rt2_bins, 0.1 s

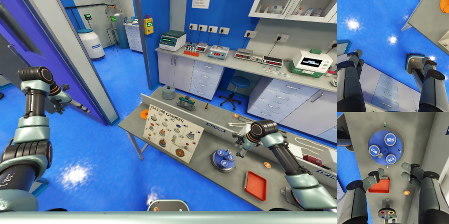R 406 -413 164, 1 0 -100, 90 -44 1, 38, tips 0 -28 145, 12 27 147, -12 27 146. L 562 533 336, 9 3 -100, 0 -100 -3, 126, tips 0 75 145, 12 -74 147, -12 -74 147. Base. Head 0 48. Camera 131 0 808, 67 0 -74, 0 -100 0

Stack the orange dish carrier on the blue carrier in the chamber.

0 144 123 129 128 128 105 188 128 130 128 128 127 128 128 128 128 128 128 128 128 128 128 0 128 128 128 128 128 128 128 128 128 128 128 128 128 128
